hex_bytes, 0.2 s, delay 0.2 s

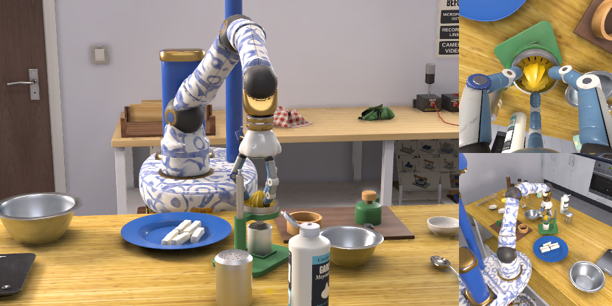R 64 487 1607, 0 100 0, 100 0 -3, 45, tips 0 -31 147, 26 15 147, -27 15 147. Base. Camera 641, 0 24 97, 100 1 0

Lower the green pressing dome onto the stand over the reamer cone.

8F49467467FA7F876A83B8007D080182281E8017DE81E801800800800
